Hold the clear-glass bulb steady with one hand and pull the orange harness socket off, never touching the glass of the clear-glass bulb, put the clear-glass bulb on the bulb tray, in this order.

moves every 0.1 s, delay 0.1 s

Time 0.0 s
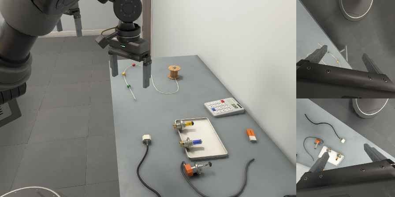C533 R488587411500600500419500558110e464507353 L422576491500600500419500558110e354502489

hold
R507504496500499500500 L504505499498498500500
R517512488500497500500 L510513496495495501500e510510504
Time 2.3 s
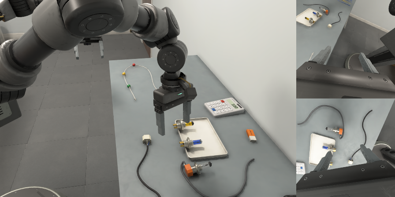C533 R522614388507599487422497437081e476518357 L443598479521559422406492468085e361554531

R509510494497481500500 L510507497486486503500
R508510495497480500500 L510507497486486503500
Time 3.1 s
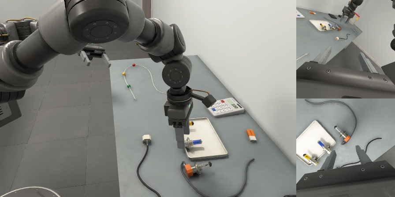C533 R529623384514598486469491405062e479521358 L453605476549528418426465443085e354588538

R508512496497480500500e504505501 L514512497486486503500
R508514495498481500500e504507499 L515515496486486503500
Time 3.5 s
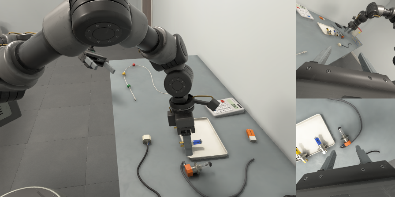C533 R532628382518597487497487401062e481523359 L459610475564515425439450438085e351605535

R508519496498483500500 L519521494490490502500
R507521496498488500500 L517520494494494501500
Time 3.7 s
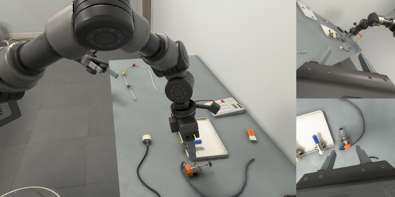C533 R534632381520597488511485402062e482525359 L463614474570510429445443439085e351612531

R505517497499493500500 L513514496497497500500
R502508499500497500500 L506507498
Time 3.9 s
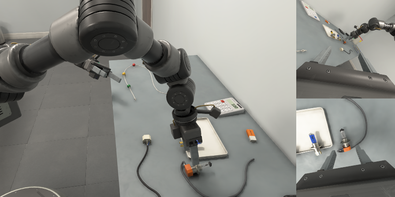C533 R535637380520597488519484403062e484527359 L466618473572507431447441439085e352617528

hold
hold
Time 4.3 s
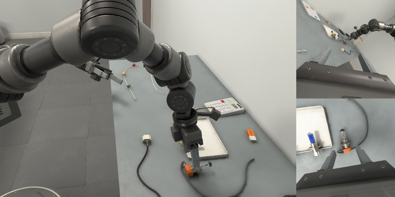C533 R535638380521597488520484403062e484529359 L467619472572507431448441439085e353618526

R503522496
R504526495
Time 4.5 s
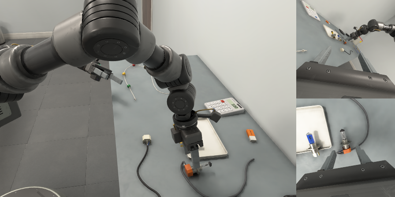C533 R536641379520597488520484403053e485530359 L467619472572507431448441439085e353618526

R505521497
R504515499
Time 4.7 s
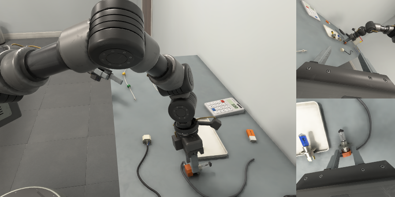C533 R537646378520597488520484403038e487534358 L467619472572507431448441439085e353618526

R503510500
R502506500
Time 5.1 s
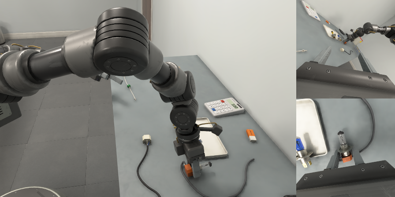C533 R538650378520597488520484403038e489538359 L467619472572507431448441439085e353618526

hold
R500500501500500499491
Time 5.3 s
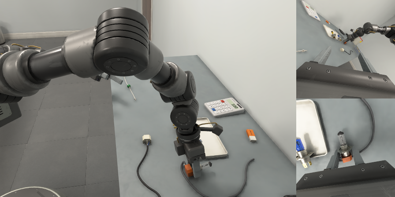C533 R539650378520597488520484403038e489538359 L467619472572507431448441439085e353618526

hold
R499500500500500500500
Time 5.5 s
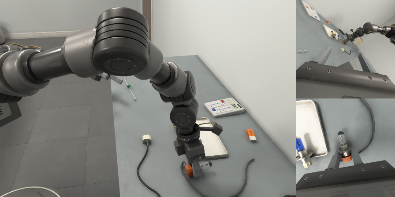C533 R539650378521597488520484403033e489538359 L467619472572507431448441439085e353618526

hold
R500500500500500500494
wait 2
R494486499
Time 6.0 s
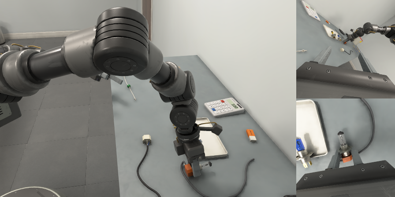C533 R538650378521597488520484403033e489538359 L467619472572507431448441439085e353618526

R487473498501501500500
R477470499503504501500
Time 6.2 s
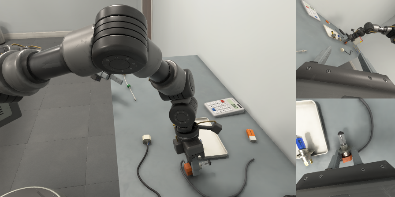C533 R537646378521597489520484403033e488537358 L467619472572507431448441439085e353618526

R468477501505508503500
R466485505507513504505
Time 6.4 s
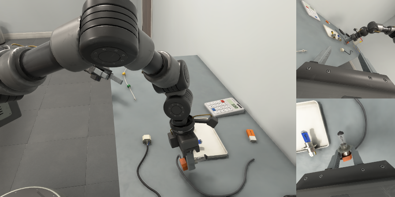C533 R532640378520597491516487402034e484531355 L467619472572507431448441439085e353618526

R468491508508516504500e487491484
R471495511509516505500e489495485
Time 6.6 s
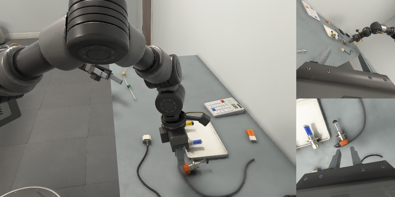C533 R525638379517598494506493400028e481528351 L467619472572507431448441439085e353618526

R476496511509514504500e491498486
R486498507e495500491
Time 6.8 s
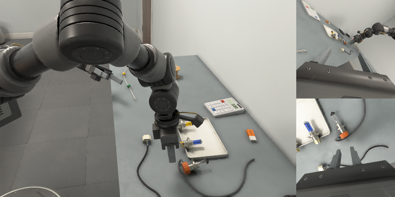C533 R519637382513599499495500400029e478527348 L467619472572507431448441439085e353618526

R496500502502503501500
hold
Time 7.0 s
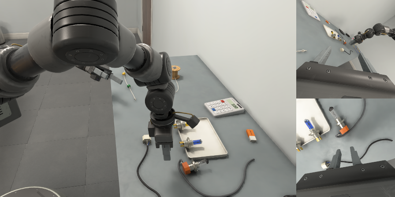C533 R517636383513599501491502400029e477527345 L467619472572507431448441439085e353618526

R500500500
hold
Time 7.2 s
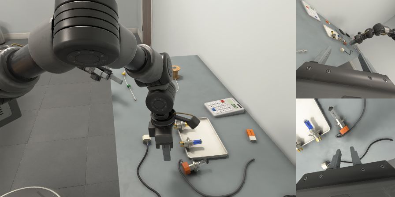C533 R517637383512599502490503401029e477527345 L467619472572507431448441439085e353618526

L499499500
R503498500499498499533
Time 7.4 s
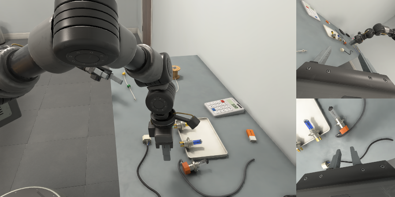C533 R517636383512599502490503401029e477527345 L467619472572507431448441439085e353618526

R510494500497494499500 L500500500
R517492500495490498500
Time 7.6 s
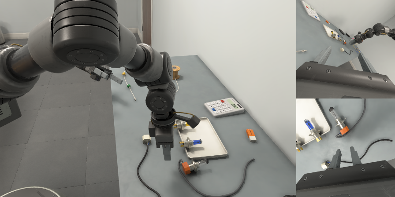C533 R518636383513599501492502400031e477527345 L467619472572507431448441439085e353618526

R521494500493487497500
R524498499492485497500
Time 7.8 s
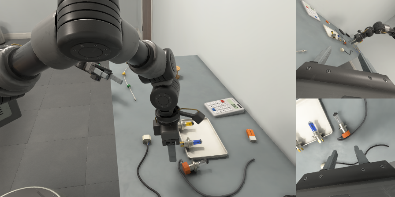C533 R522634383514599498500498400060e478526348 L467619472572507431448441439085e353618526

R525502499492485497500
R523505499493487497500
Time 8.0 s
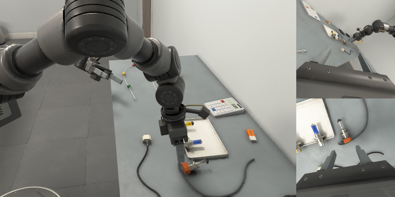C533 R527634382517598494511492401062e480526352 L467619472572507431448441439085e353618526

R519509499494490497500
R512508499496493498500
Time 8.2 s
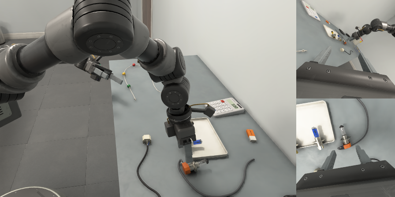C533 R531636382519598490520487403062e482526356 L467619472572507431448441439085e353618526

R506504499
hold
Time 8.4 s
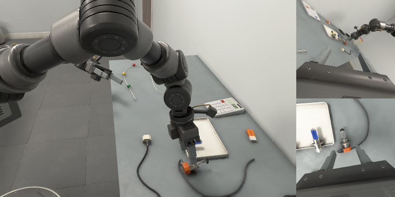C533 R534637382520597489524484404062e484528359 L467619472572507431448441439085e353618526

hold
hold
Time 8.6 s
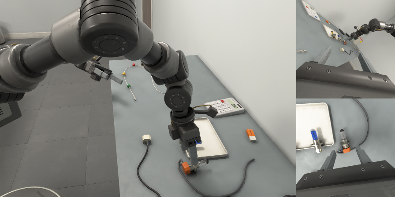C533 R534637382521597489524484404062e484528359 L467619472572507431448441439085e353618526

R501512499500501499476
R502523497
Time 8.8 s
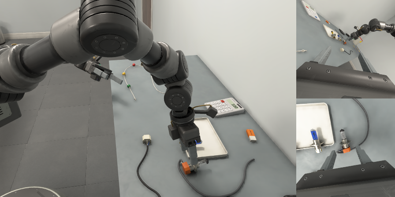C533 R534637382521597489524484404062e484528359 L467619472572507431448441439085e353618526

R504527496
R506522498501500500500
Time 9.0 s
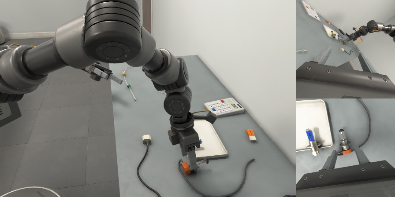C533 R534643381521597489523484404048e486531359 L467619472572507431448441439085e353618526

R505516499
R503510499
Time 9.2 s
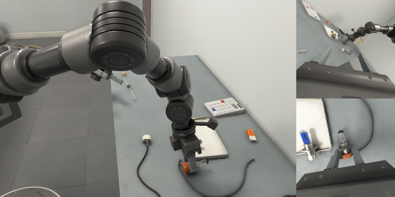C533 R536648381521597489523484404038e488535359 L467619472572507431448441439085e353618526

R502506500
R502502501
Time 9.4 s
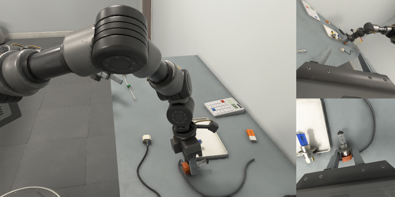C533 R536650380521597489523484404038e489537359 L467619472572507431448441439085e353618526

hold
hold
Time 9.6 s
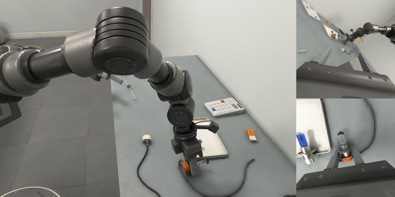C533 R537650381521597489523484404038e489538359 L467619472572507431448441439085e353618526

R499499500500500500491
hold
hold
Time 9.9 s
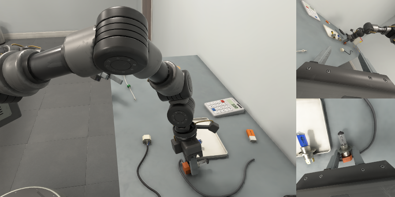C533 R537650381521597489523484404038e489538359 L467619472572507431448441439085e353618526

R500500500
hold
R500500500500500500494
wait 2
R497489499
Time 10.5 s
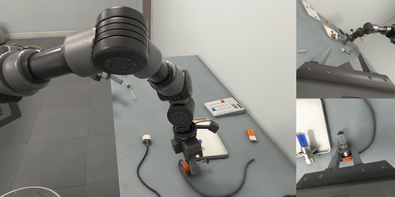C533 R537650381521597489523484404033e489538359 L467619472572507431448441439085e353618526

R492478498
R481472498502503500500
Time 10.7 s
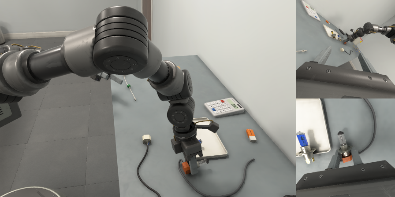C533 R536649380521597489523484404033e488537359 L467619472572507431448441439085e353618526

R471475498504507501500
R467481501507512503500e483483482
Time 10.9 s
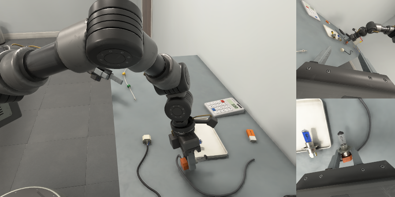C533 R533643380521597490522485403033e485532356 L467619472572507431448441439085e353618526

R468489505508515505500 L500500500
R471494509509517505500
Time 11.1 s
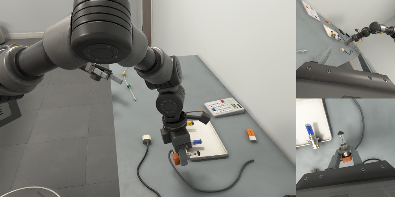C533 R526639380519598493514490401033e481528352 L467619472572507431448441439085e353618526

R473496511510517505500
R474496512510517505500
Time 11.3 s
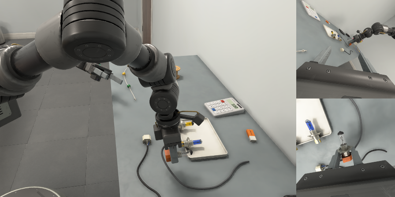C533 R520637382516599498502497400033e479527348 L467619472572507431448441439085e353618526

R476496514510517505500
R478498516510517504500
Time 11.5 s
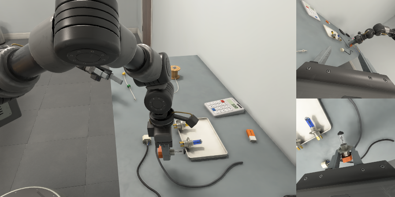C533 R515636384512599503490504401033e477527344 L467619472572507431448441439085e353618526

R480498518510517504500
R480498519510517504500
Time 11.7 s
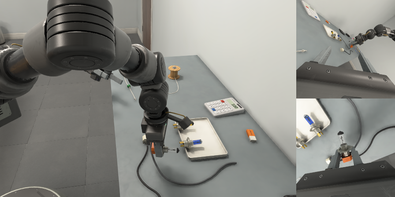C533 R510636388510599509477511403033e475528341 L467619472572507431448441439085e353618526

R481498521510517505500
R482498522510516505500
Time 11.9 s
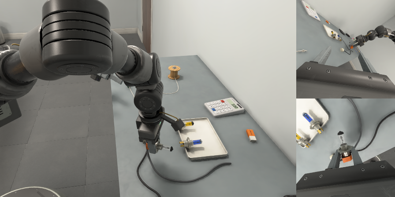C533 R506636392509598515465517408033e474529338 L467619472572507431448441439085e353618526

R484498521510515504500
R490498514506510502500
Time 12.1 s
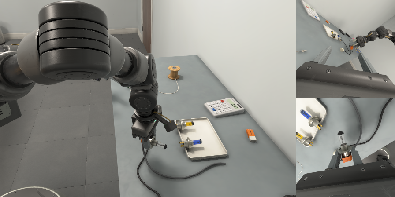C533 R502635396507598521454522414033e474531336 L467619472572507431448441439085e353618526

hold
hold
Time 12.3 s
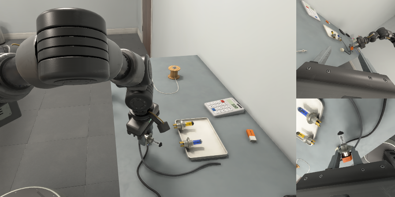C533 R500635399508596525446525420033e474532335 L467619472572507431448441439085e353618526

hold
R500485497
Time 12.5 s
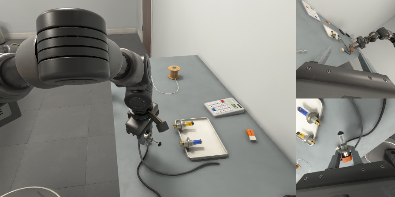C533 R500635400508596525446525420033e474532335 L467619472572507431448441439085e353618526

R499469495e480475497
R498455495e473467498
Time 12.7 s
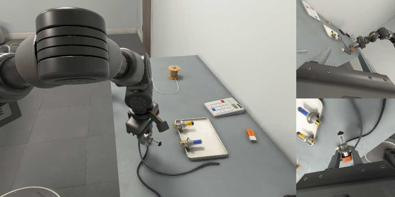C533 R500633399508596525446525420033e473530335 L467619472572507431448441439085e353618526

R497448498e470466498
R497446503e471468501
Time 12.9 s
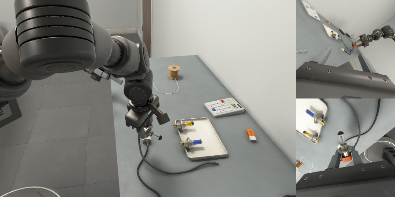C533 R500624398508596525446525420033e467524334 L467619472572507431448441439085e353618526

R498447508e474471505
R497449516e482479506
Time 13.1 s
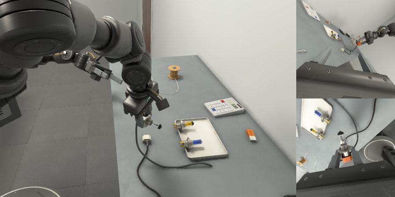C533 R499613398508596525446525420033e461517334 L467619472572507431448441439085e353618526

R496451523e494491504
R495455530e502494509
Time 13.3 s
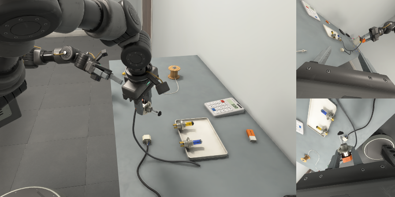C533 R499602401508596525446525420033e457512336 L467619472572507431448441439085e353618526

R496461536501500501500e507493517
R495468543501501501500e511491525
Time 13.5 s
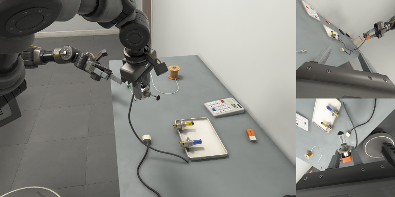C533 R498592407508596525446525420033e457511337 L467619472572507431448441439085e353618526

R494475548502503501500e515493530
R494484550503506502500e518497529 L499503501498498501500
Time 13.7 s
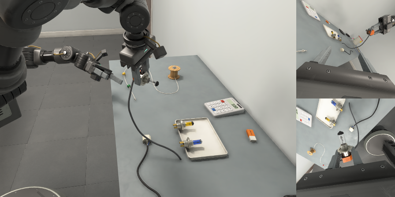C533 R497585416507596526445525420033e459509343 L467619472572507431448441439085e353618526

R494491550505510503500e517499529 L499505500496497502500
R495498547507514504500 L500505499493495502500
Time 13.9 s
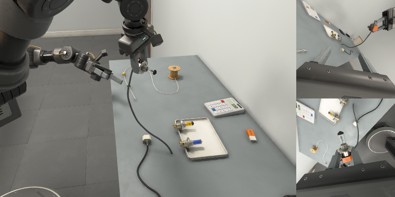C533 R495581426507596526442526423033e462508349 L467619473573507432449440439085e353619526

R495503543508516505500 L500504500492494503500
R495509540508517505500 L499504501491493503500
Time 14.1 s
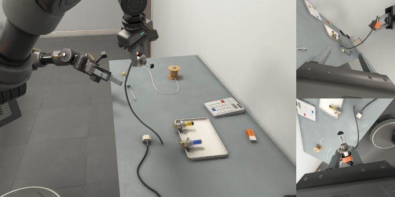C533 R494581436508595530434527430033e465507355 L467621472575505434452436440085e352622525

R495513537508517505500 L500504501491493503500
R495517533508517505500 L500505500491493504500
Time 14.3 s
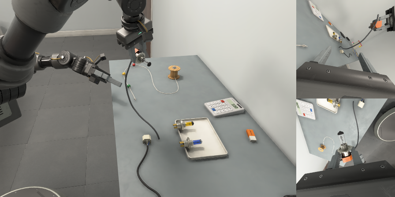C533 R493582444508594534425528440033e468508360 L467621473578503438456432442085e350625524

R496522530508517505500 L500503500491493504500
R496528526508517505500 L500503501491493503500
